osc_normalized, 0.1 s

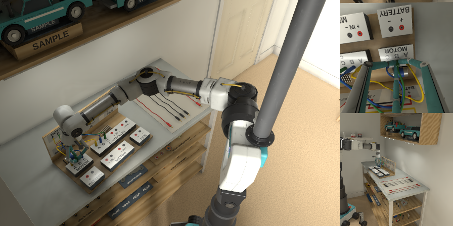R 700 -110 863, 1 0 -100, 92 40 1, 4, tips 0 -6 198, 10 7 198, -7 4 198. Base. Camera 180 654 2107, 9 -67 -73, -98 -17 4

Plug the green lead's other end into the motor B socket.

[0.004, 0.004, 0.015, 0.000, 0.000, 0.000, 0.78, 0.000, 0.000, 0.000, 0.004, 0.006, 0.006, 0.000, 0.000, 0.000, 0.000, 0.000, 0.000]
